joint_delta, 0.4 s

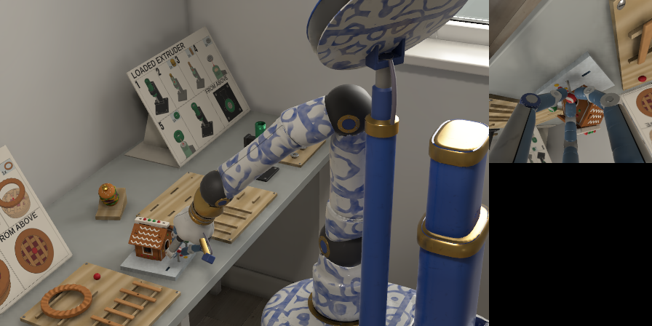R joints 38 -12 62 139 -29 23 27, 426 95 39, 54 -14 -83, 78 44 44, 14, tips 0 -14 146, 14 8 146, -13 8 146. Torso joints 307. Base. Camera -475 1357 1085, 44 -76 -48, -88 -48 -4

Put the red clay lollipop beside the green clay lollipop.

R501503502500499501501507t500496500i503502500m496502500 B500500500
